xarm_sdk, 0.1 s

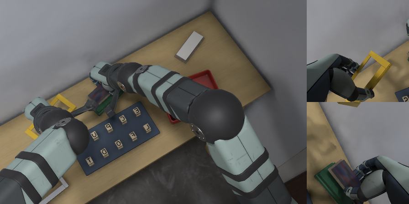R 575 -24 851, 1 0 -100, 89 45 1, 29, tips 13 16 105, 18 58 105, 4 57 105, -10 56 102. L 513 130 941, 0 0 -100, -92 -40 0, 50, tips 12 -7 105, 17 -70 108, 3 -68 106, -11 -68 102. Base. Camera 131 36 1883, 32 -15 -94, -42 -91 0
right.set_servo_cartesian([575.0, -24.1, 851.4, 179.5, 0.2, 116.7])
right.set_gripper_position(310)
right.move_thumb(13.1, 15.5, 104.5)
right.move_index(18.0, 57.8, 105.3)
right.move_middle(3.6, 57.1, 104.9)
right.move_ring(-10.1, 55.7, 102.2)
left.set_servo_cartesian([512.7, 130.0, 941.1, 180.0, -0.2, -66.5])
left.set_gripper_position(524)
left.move_thumb(11.7, -6.9, 104.9)
left.move_index(17.0, -70.0, 107.8)
left.move_middle(3.2, -68.4, 105.7)
left.move_ring(-11.0, -68.4, 101.9)
base.move(0.0, 0.0, 0.0)

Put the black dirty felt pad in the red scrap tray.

right.set_servo_cartesian([572.7, -29.1, 855.2, 179.6, 0.2, 116.2])
right.set_gripper_position(155)
right.move_thumb(13.1, 30.5, 101.5)
right.move_index(16.9, 51.2, 104.1)
right.move_middle(3.7, 53.5, 103.7)
right.move_ring(-9.8, 52.5, 101.5)
left.set_servo_cartesian([512.8, 130.0, 941.0, 180.0, -0.3, -66.5])
left.set_gripper_position(370)
left.move_thumb(13.8, -48.1, 93.8)
left.move_index(16.9, -56.4, 106.9)
left.move_middle(4.0, -44.0, 97.6)
left.move_ring(-11.0, -65.5, 101.5)
base.move(-0.1, 0.0, 0.0)
